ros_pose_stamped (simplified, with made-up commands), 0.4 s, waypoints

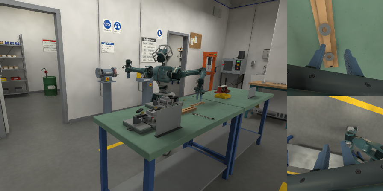R 317 -362 223, 0 0 -100, -97 -24 0, 26. L 161 551 48, 0 0 -100, -56 -83 0, 44. Base. Camera 2041 1040 502, -81 -54 -23, -56 83 3
right_pose: {position: {x: 0.3174, y: -0.3619, z: 0.2227}, orientation: {x: 0.788, y: -0.616, z: -0.003, w: 0.000}}
right_gripper: {position: 0.0262}
left_pose: {position: {x: 0.1607, y: 0.5512, z: 0.0484}, orientation: {x: 0.957, y: -0.290, z: 0.001, w: 0.001}}
left_gripper: {position: 0.0443}
base: {forward: 0.0000, left: 0.0000, turn_left: 0.000}

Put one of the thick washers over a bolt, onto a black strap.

left_pose: {position: {x: 0.1366, y: 0.5783, z: 0.0371}, orientation: {x: 0.991, y: -0.135, z: 0.002, w: 0.002}}
